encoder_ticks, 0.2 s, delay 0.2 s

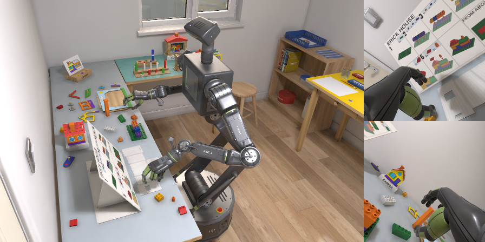R joints -38 25 6 134 -30 -23 44, 376 -311 112, 68 -18 -71, 73 7 68, 54, tips 15 12 124, 24 81 125, 6 81 125, -10 40 66, -21 39 59. L joints -17 54 -6 130 7 -56 49, 411 329 83, 29 8 -95, -95 -7 -30, 57, tips 15 -11 124, 23 -83 125, 6 -84 125, -10 -40 66, -21 -39 60. Torso joints 396. Base. Camera 674 1317 1109, -31 -77 -56, -93 35 3
1616,2331,2120,3572,1705,1785,2544,54,15,12,124,24,81,125,6,81,125,-10,40,66,-21,39,59,1856,2658,1985,3528,2131,1407,2604,57,15,-11,124,23,-83,125,6,-84,125,-10,-40,66,-21,-39,60,396,0,0,2048

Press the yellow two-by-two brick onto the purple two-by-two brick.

1618,2333,2119,3573,1707,1781,2544,54,15,12,124,23,82,125,6,82,125,-10,40,65,-21,39,60,1898,2682,2010,3484,2268,1272,2658,57,15,-11,124,24,-83,125,6,-83,126,-10,-41,66,-21,-39,60,395,0,0,2048
